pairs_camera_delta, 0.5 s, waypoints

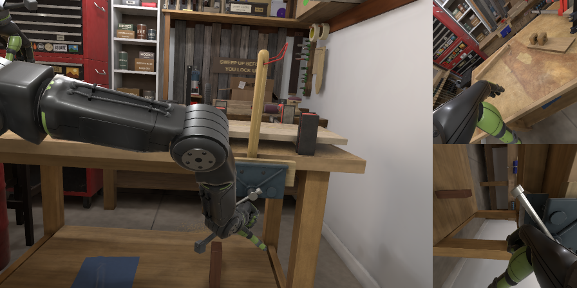R 118 260 888, 70 57 43, -20 -42 88, 43, tips 15 -16 121, 20 42 64, 5 40 64, -10 38 59, -21 38 54. L -563 -209 861, -7 98 20, 4 20 -98, 96, tips 15 12 123, 21 -106 124, 4 -106 125, -13 -107 122, -28 -104 102. Camera 1114, 6 -98 -20

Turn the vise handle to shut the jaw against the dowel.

R: position x=-43 y=-99 z=-16 rotation rx=-0.1 ry=+0.2 rz=-0.5 grip=-1 thumb thumb_x=+0 thumb_y=+0 thumb_z=+1 index index_x=+0 index_y=+0 index_z=+0 middle middle_x=+0 middle_y=+0 middle_z=+0 ring ring_x=+0 ring_y=+0 ring_z=+0 little little_x=+0 little_y=+0 little_z=+0 | L: position x=-2 y=+0 z=-1 rotation rx=+0.1 ry=+0.0 rz=-0.1
